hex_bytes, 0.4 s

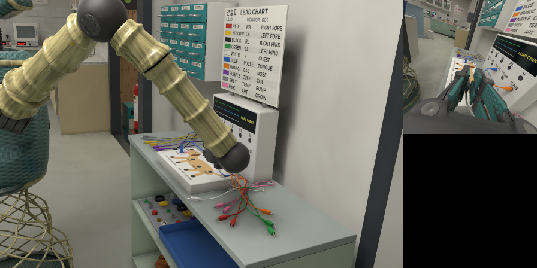R 44 391 1142, -25 22 94, 96 -1 26, 11. Base. Camera 1328, 1 29 96, 100 -4 0

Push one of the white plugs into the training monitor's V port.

8AF9068DF40D8C7ABBFF2800800800
